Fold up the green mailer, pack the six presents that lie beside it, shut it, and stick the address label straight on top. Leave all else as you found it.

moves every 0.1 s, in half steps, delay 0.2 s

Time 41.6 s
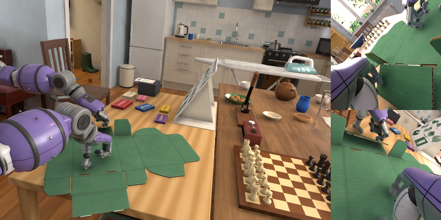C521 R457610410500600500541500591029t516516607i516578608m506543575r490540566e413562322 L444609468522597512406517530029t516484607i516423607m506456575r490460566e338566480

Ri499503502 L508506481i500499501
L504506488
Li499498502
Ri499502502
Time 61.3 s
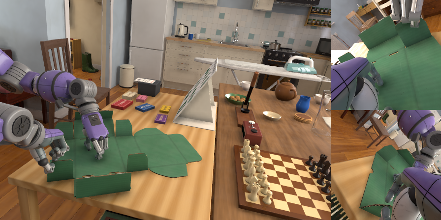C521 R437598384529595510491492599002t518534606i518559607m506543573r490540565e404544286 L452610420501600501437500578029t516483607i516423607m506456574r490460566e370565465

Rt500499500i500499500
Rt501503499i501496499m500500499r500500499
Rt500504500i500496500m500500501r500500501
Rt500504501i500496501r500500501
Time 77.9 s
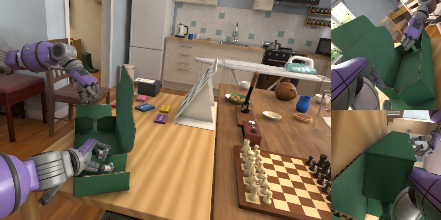C521 R473600397580545540462485591000t517538607i519552608m507545563r489543556e400562300 L439580459522597494421522557013t517472606i517433607m506457571r490460563e341556490

Lm500500501
hold
hold
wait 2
L502502497
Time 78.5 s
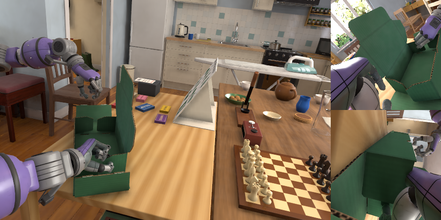C521 R473600397580545540462485591000t517538607i519552608m507545563r489543556e400562300 L439578463519598491414521546011t517471607i517434608m506457574r490460566e339554492

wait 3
Lt500501502i500498503m500500502r500500501
Lt501509511i498489513m500500514r500501508
Lt502523517i498475517m498483537r499498529
Lt501533513i502466510m498452546r498470551
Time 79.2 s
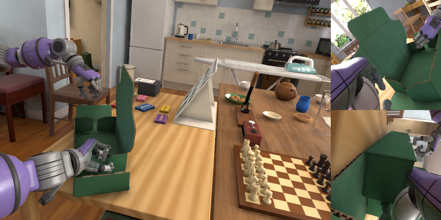C521 R473600397580545540462485591000t517538607i519552608m507545563r489543556e400562300 L439578463519598491414521546011t517471607i517434609m506457574r490460566e340554492

Lt500529505i504477503m498442532r498442545
Lt497518500i505490500m500463513r499445523
Lt497508498i503496499m500481500r500468503
Lt497503499m500491499r500484498
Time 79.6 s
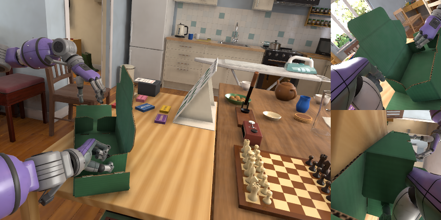C521 R473600397580545540462485591000t517538607i519552608m507545563r489543556e400562300 L439578463519598491414521546083t519504624i518398625m504414624r488432620e340554492

Lr500491498
hold
L502500501
L501506521501484496500
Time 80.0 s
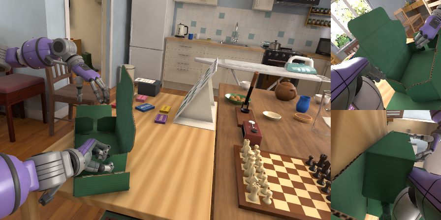C521 R473600397580545540462485591000t517538607i519552608m507545563r489543556e400562300 L439578463519598491414521546096t515512623i521398625m504394625r488395622e340554492

L501516550500464487500t500495502i500499500m500502501r500502500
L507532562501454480500t500488501i500505500m500508500r500507500e447532476
L515548558500450477500t500484501i500510500m500512500r500512500e458552454
L520558549501450480500t500489500i500511500m500512500r500512500e471564434
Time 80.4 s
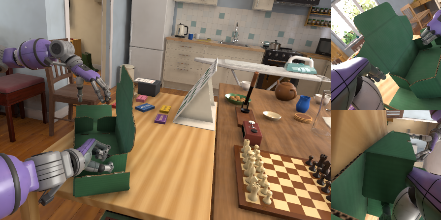C521 R473600397580545540462485591000t517538607i519552608m507545563r489543556e400562300 L439579468524597494410524535096t515511623i521398625m504394625r488394621e335555491

L520562542501450480500i500510499m500512500r500512500
L517570521501454480500i500511500m500512500r500512500
L513576493501458483500t500498498i500505500m500511500r500505500
L508558483502470488500t500492500i500505500m500505500r500505500
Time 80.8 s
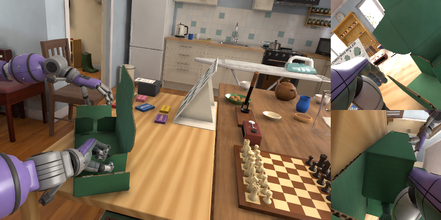C521 R473600397580545540462485591000t517538607i519552608m507545563r489543556e400562300 L443590479539592505408539502071t515495626i521411625m504409625r488409621e329567479

L504528488t500498500i500502500m501500500r500504500
L502506497503496500500t500493500i500506500m500501500
Lt500498500i500501500
Lt501500500m500501500
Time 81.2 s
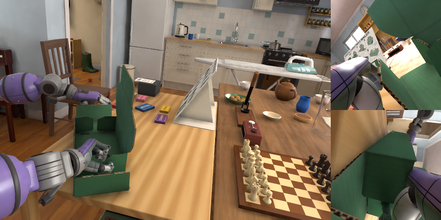C521 R473600396580545540462485591000t517538607i519552608m507545563r489543556e400562300 L444601478545588514413547483058t515491625i521418625m504418625r488418621e328578459

Lt501494500i500503500m500503500
Lt500498500i500499500m500501500
L503502492i500499500
L505502468501500496500m500499500
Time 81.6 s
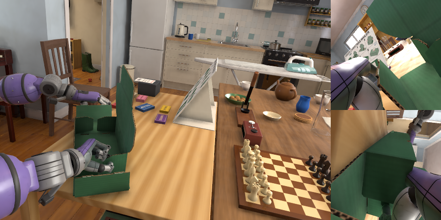C521 R473600397580545540462485591000t517538607i519552608m507545563r489543556e400562300 L444601478544588514413547483053t515488625i521421625m504420625r488419621e328578459

L507502449503502492500
R495514506 L509500453506504489500
R494514511 L510494465511512486500
R494514513 L510478465521528481500
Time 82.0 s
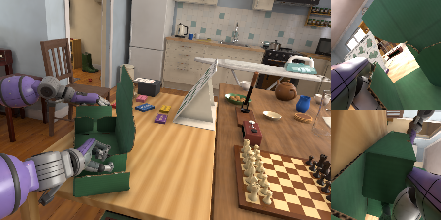C521 R473600397580545540462485591000t517538607i519552608m507545563r489543556e399562300 L445601472547587515414549484052t515487624i521420625m504420625r488419621e328580453

R496514512 L509470469525536479500t501499500i501500500
R495514509 L506480479514524486500t504498500i501500500
L506494489t506498500
R497514508 L505500494498502499500t506492500i500503500m500502500
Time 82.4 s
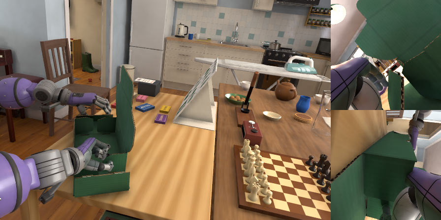C521 R472600398579546540463485592000t517538607i519552608m507545563r489543556e400561301 L447597466560578518421560505055t510490624i520420625m504420625r488419621e325578458

Lt506485499i500507499m500504499
Lt507479499i500510499m500505499
Lt506483499i500506499m500502499
Lt506489499i500505500m500504500r500510500
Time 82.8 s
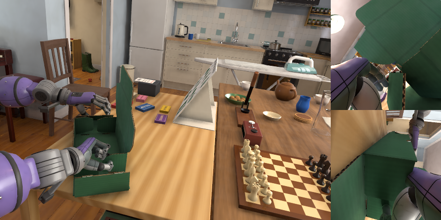C521 R472600398579546540463485592000t517538607i519552608m507545563r489543556e401561301 L447596465563576517422562510052t509488624i521422625m504422625r488419621e324577461

Lt506497500i500498500m500498500r499500500
Lt506500501i500496501m500497501
L505502494498498499500t506502501i500495501m500496501r500495500
L508496493494490488500t506502501
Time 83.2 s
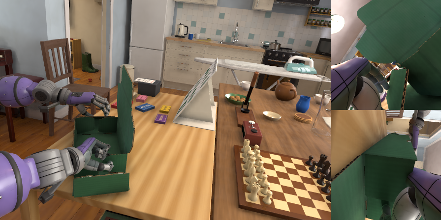C521 R472600398579546540463485592000t517538607i519552608m507545563r489543556e401561300 L447596465563576517422562510038t509480623i520427625m504425624r488424622e324577461

L511492493489480476500t507501500i501498500m500498500
L511490486490484471500t507500501
L513490474500496474500t507499501i500498500
L516488464516516480500t509500501i500498500m500499500
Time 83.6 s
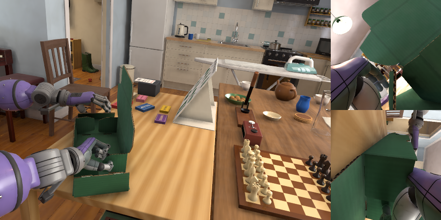C521 R472600398579546540463485592000t517538607i519552609m507545563r489543556e401561300 L448594465568571519428569503050t507486624i521422626m504421625r488420622e324580453

L519488454529532482500t511498501
L515494466524528489500t512499501
L510502485512514494500t513500501
Lt509500500
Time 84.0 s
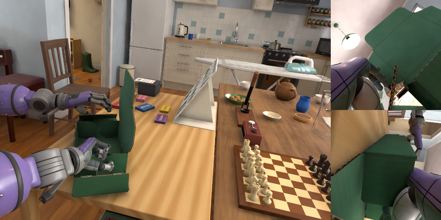C521 R473600398580545539463487592000t517538607i519552608m507546562r489543556e401561300 L451590459580557518440578517051t508486624i521420626m504420625r488420622e324579454

hold
Lt503500500
Rt502512493i502490493 L503502500500500500500t501501500
R495514506t503518488i504485488m500499501 L509502492507510501500t499501500
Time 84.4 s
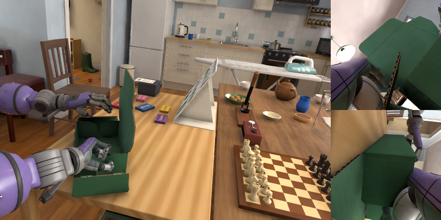C521 R473600398580546539463485592000t517538607i519552608m507546562r489543556e401561300 L452590457583554515444579526051t520486624i521420626m504420625r488420622e325578459

R495514503t503521486i504483486 L515500481516522500500t498501500
R495514503 L519500477521528499500t498500500
L518498474524532499500t498500500
Rm500500501 L516498470533540503500t498499500
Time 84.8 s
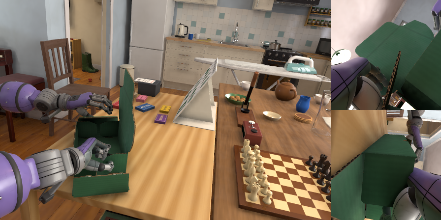C521 R473600397580546539463485592000t517538607i519552608m507545562r489543556e401561301 L453590455583554512446577534052t519487624i521420626m504420625r488420622e327575465

L515502468542544508500
L510508475546544506500
L505510484540540504500t500497500
L502506491526526503500
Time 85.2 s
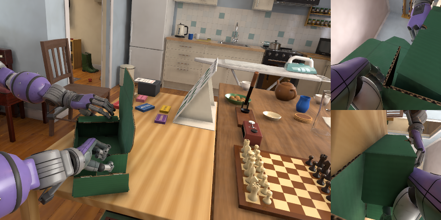C521 R473600397580546539463485592000t517538607i519552608m507545562r489543556e400561300 L456589448584554502458563565054t515489624i521420626m504420625r488420622e337562484

Lt500496500
hold
hold
L502504497506502502500t501498500i500502500m500502500r500502500
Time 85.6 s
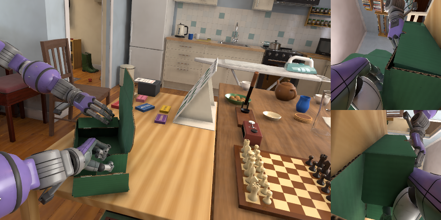C521 R473600397580546539463485592000t517538607i519552608m507545562r489543556e400561300 L457591445583555497471547583053t515488624i521420626m504420625r488420622e346551493

L502506497515502504500t501500500i500505500m500505500r500505500
L504510498527502508500i500505500
L506516499536500513500i500500499m500505500r500505500
L508520499543500514500i500498500m500505500r500505500
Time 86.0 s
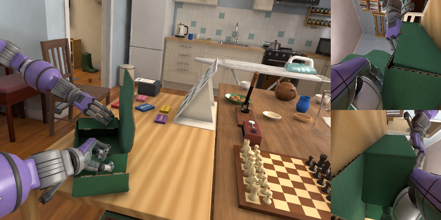C521 R473600397580546539463485592000t517538607i519552608m507545562r489543556e400561300 L457591445582557499471543586051t515488624i521421626m504422625r488422622e347549494

L509524502544500515500m500505500r500505500
L506524502540500511500m500505500r500505500
L503522505532498508500m500505500r500505500
L502522504525494507500m500505500r500505500
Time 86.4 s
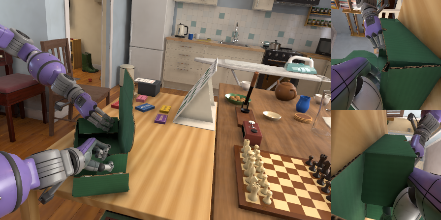C521 R473600397580546539463486592000t517538607i519552608m507545562r489543556e401561300 L457595446577562517469513594048t515488624i521421625m504428625r488428622e358537498

L503520505518490507500m500505500r500505500
L505520507512488504500t501492500i500504500m500501500r500499500
L503518505509490502500t501490499m500501499
L503516505506492499500m500501499
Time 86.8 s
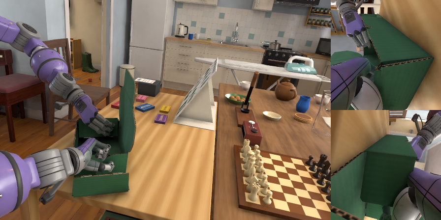C521 R473599397581544539462488592000t517538607i519552608m507545562r489543556e402560300 L457598447573561531465493594046t514488624i521421626m504433626r488435622e365532497

L506516505t502498500m500503499
L506514505498500496500m500503499
L505514507498502496500t501499500m500502499
hold
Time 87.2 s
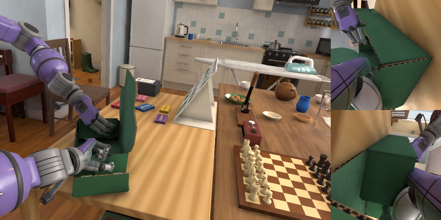C521 R473599397581543539461491592000t518538607i519552608m506545561r489543556e402559300 L457598448570561538461488591036t514479624i521424626m504433625r488432622e367531496

Lt500497500i500501500
Lt500497500i500502499
L506508499500500497500t500497500
Lt500497499i500502499m501503499
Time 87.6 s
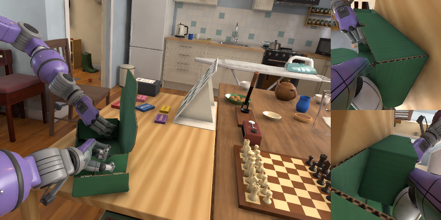C521 R474599396583542538461494592000t518538607i519552608m506545561r489543556e403558299 L457599449570561536462490592035t515479624i521424626m504433625r488432622e366532497

Lt500496499i500503500m501504499
Lt501492499i500508500m500509499r500502500
Lt501492499i500508499r500504500
Lt501492499i500507499m500509498r500504500
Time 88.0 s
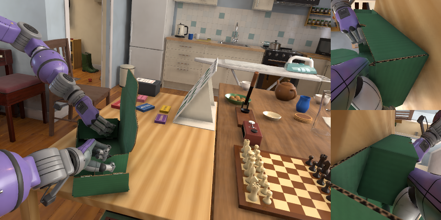C521 R474599396583541538461495592000t518538607i519552608m506545562r489543556e403558299 L458599449571561535463490592031t515475623i521426625m504433625r488432622e366532497

Li500506499m501508498
L504506501t500494499m501508497
Lt500493498i500505499
Lt501492497i500505498m500508496
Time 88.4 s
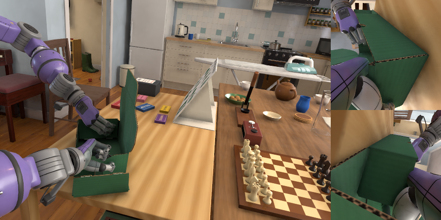C521 R474599396582542538461492592000t518538607i519552608m507546562r489543556e402559299 L458599449571561535463490592021t515470623i521431625m504437625r488436622e366532497

Lt501491497i500506498m500509496
Lt501490497
L503506500t501489497
Li499506498m501509496
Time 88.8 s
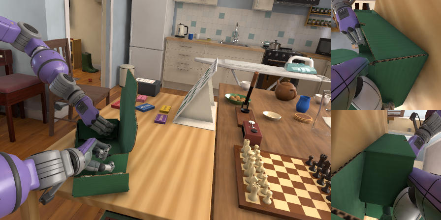C521 R473599397581544539463486592000t517538607i519551608m506547562r489543556e400562300 L458599449571561535463490592019t515469622i521433624m504438625r488437622e365532497

R492514507500496497500 L504506498503498500500i500507499m500509498r500501500
R498506499495494493500 L507508495509500502500t500498499i500501500m500502500r500501500
R505498494492492491500 L509508492512500504500t500501500i500498500m500498500r500499500
R504498495 L509508492509500502500t500501500i500497500m500497500r500497500
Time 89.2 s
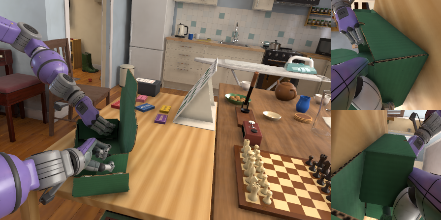C521 R473599397580545539463486592000t517538607i519551608m506547562r489543556e400562300 L458600449571560536462489592017t515469622i521434624m504439625r488437622e366532496

L507506495504498501500t500502500i500497500m500497500r500496500
R498498503 Lt500503500i500497500m500497500r500497500
Lt501507501i500494501m500491500r500493500
Lt501509502i500492501m500488500r500492500
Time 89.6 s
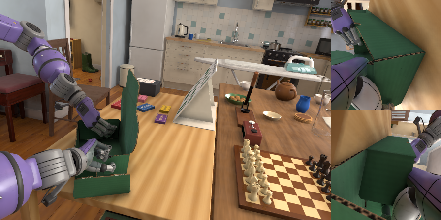C521 R474599396580544540460491591000t517538608i519551608m507546563r489543556e401560300 L459600448570560539464483592023t514471622i521431624m504436625r488434622e369530496

L502506497t501509502i501492501m500492500
Lt500507502i501494501m500498501
Lt500501501i500498501m500504501r500505500
Lt500498500m500505500r500505500
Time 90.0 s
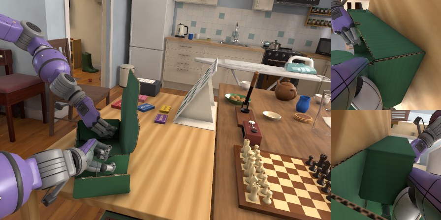C521 R474599396580544540460491591000t518538608i519551608m507546563r489543556e401560300 L459600448570560539464483592042t515481624i521422625m504425625r488426622e369530496

Lm500506500r500505500
Li500500499m500506499r500505500
L502506497t501490498i500505499m500503498r500499500
Lt502476494i500513498m501505498
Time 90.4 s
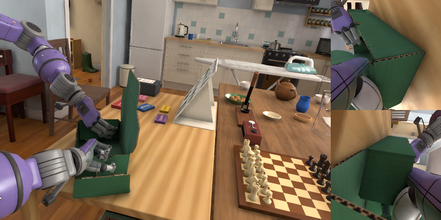C521 R474599396580544540460491591000t518537608i519551608m507546563r489543556e401561300 L459600448570560539464483592043t515482625i521419626m504429626r488431622e369530496

Lt503466489i499519497m501509497
Lt502475491i499517496m501510496
Lt502478492i500517495m500514495r500502500
Lt502478492i500516496m500515496r500506500
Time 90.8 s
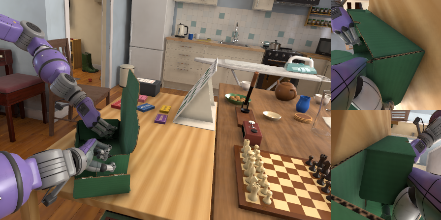C521 R474599396580544540460491591000t518538608i519551608m507546563r489543556e401561300 L459600448570560539464483592019t516466621i521429625m504434624r488430622e369530495

Lm500513496
Lt502477491i500512497
Lt503477490
Lt502485494i500508498m501507497
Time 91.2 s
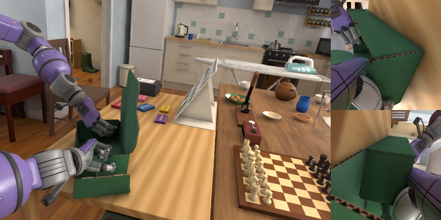C521 R474599396580544540460491591000t518538608i519551608m507546563r489543556e401561300 L459600448570560539464483592014t515465622i521434624m504438624r488435622e369530495

L506504489t500496499i500502500m500502500
L507504485t500501500i499500500m500499500r500499500
L506504487
Lr500499500
hold
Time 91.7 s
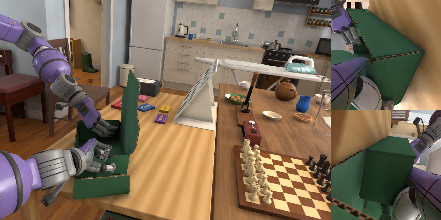C521 R474599395580544540460491591000t518537608i519551608m507546563r489543556e401561300 L459600447570560539464483592017t515467622i521433625m504437625r488436622e370531495

Lt500506502i501497501m500502501r500504500
Lm500503501r500505500
Lt500503501i500499500m500499500r500502500
Lt502484496i500508498m500501499
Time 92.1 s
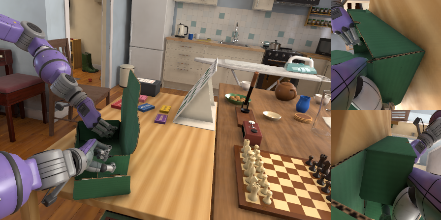C521 R474599395580544540460491591000t518537608i519551608m507546563r489543556e401561300 L459600447570560538464483592022t515472623i521431625m504437625r488437622e370531495

Lt504470490i499516496m500505498
Lt504467486i499519494m501509496
Lt503473488m501509496
hold
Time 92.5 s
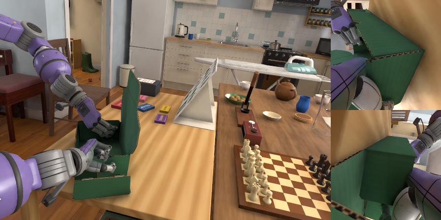C521 R474599395580544540460491591000t518537608i519551608m507546563r489543556e401561300 L460600447570560539464483592013t515465622i521435624m504438624r488438622e370531495

Li500514495
hold
hold
L503504490495506496500t503478490i500512496m500507497
L502504488488514496500t503483493i500509497m500506497
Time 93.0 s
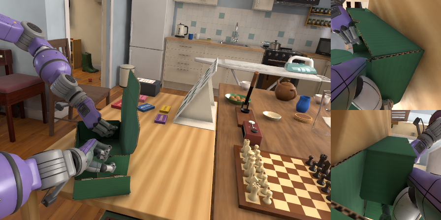C521 R474599395580544540460491591000t518537608i519551608m507546563r489543556e401561300 L460600448570560539463483591011t515464622i521437624m504439624r488438622e370531495

L500504490487518494500t502486495i500507498m500504498
L500506490487518494500t503488496i500505499m500502499
L499510492482522493500t503489497i500503499m500501500
L497514495481526492500t503490496i500502499
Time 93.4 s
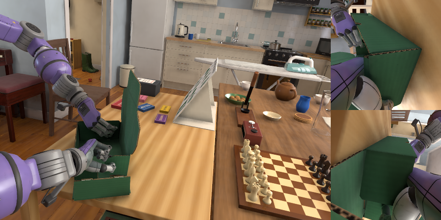C521 R474599395580544540460491591000t518537608i519551608m507546563r489543556e401561300 L460601447574560531470488595011t515465622i521437624m504440623r488438622e368531496

L497516495485520493500t503490497i500501500m500499501
L498522499492512494500i500499500m500499500
L498526499500504497500t502487497i500501500
L498528499507496498500
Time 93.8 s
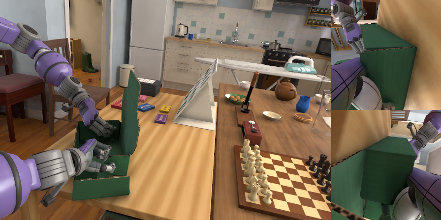C521 R474599395581544540460491591000t518537608i519551608m507546563r489543556e401561300 L460601446579559514483500598017t514470623i521437624m504441624r488438622e365533497

L502530497511490493500t503488497
L502530494512490492500
L502522494507494495500t504488497i500503499m500502500r500501500
L503512492501500496500r500503500
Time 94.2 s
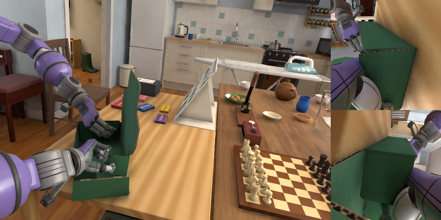C521 R474599395581544540460491591000t518537608i519551608m507546563r489543556e401561300 L460602446577560521477495597015t512469623i521437624m504440624r488438622e366533496

L503508492m500502500
L503508492499504492500
Rt501522485i504483486 L502508494m500501500
Lt503488497i500501500
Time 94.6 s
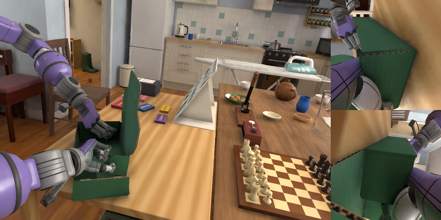C521 R474599395581544540460491591000t518537608i519551608m507546563r489543556e401561299 L460602446575561526473492596012t513467623i521439623m504441624r488440622e367533496

Rt500517489i503486490 Lt503485496i500503500m500502500
Rt500506497i501495497 L503510492499504494500t504474490i500509497m500505498
R499500507t500499500i500501500 L505512491t505468486i499512496m500507497
Rt500499500 Lt506467485i499512495m500507497r500501500
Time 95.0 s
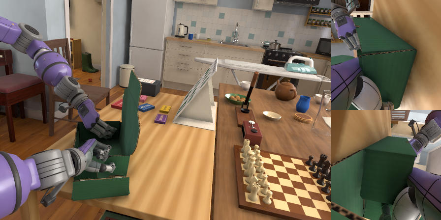C521 R474599395581544540460491591000t518537608i519551608m507546563r489543556e401561299 L460602446575561526474492596011t513467623i521440624m504442624r488441622e367533496

R503496502t500498500i500501500e505494497 L502512491498506496500r500503500
R500484500501504506500t500498500i500502500e524470483
R496470499503508512500t500495500i499507499m500500502r500499502e528458474 Lm501506498
R490464500505510517500t499490500i498513498m500499505r500499505e513472480 Li500510496
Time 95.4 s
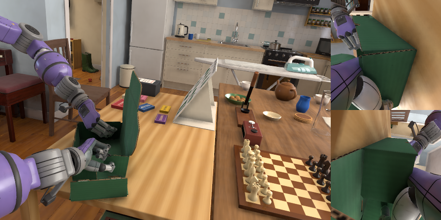C521 R474598396580543541459491591000t518535608i519553609m507546563r489543556e401560299 L460602446575561526474491596004t513464623i520445622m504446623r488442622e367533495

R487464500505510519500t499492500i498509499m500498508r501499505e490500490
R491464498505512519500t499497499i499504500m500499507r501499506 Lm500507497
R490458497504514524500t500501499m500500505r500499505
R485438490507520536500t500502499m500500503r500499504 L500512497
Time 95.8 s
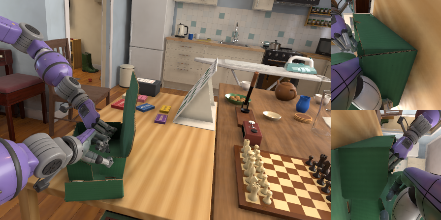C521 R472592395578551536467485593014t518526608i517565608m507544568r490541560e404555295 L460602445576561524476492597004t513463623i520445622m505445623r488444622e367533495

R486434479508528547500t500503500
R493454461510532552500t500502500
R497478452510532552500
R499488450512532553500
